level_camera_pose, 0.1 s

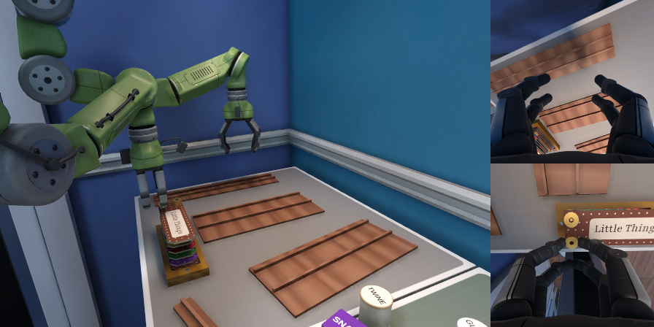R -228 291 632, 0 100 0, 37 0 -93, 14, tips 19 -15 146, 18 15 146, -18 6 142, -18 -6 142. L -29 247 918, 0 100 0, 100 0 -2, 67, tips 18 42 147, 18 -42 146, -18 -42 147, -18 42 147. Base. Camera 386, -2 31 95, 100 5 0
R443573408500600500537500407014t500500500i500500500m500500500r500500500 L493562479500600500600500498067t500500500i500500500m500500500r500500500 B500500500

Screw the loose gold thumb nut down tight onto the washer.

R443573410500600500488500401000t500511496i500487495m500496499r500504499 L493562479500600500600500498068r500500499
